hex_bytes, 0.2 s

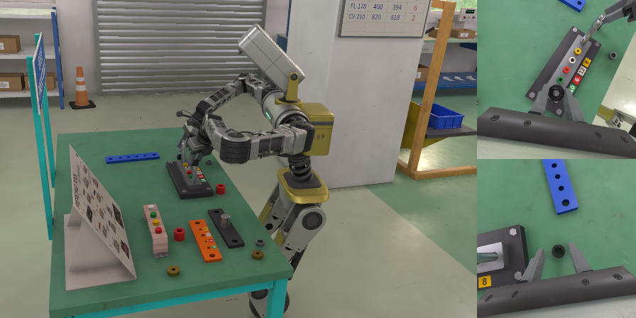R -213 806 1937, -47 87 -16, -32 0 95, 46. L -124 721 1620, -31 87 39, 78 0 63, 28. Base. Camera 861, 2 40 92, 100 -6 0

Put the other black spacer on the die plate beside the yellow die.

80080080080080080095275980192F800800800FFF800800800
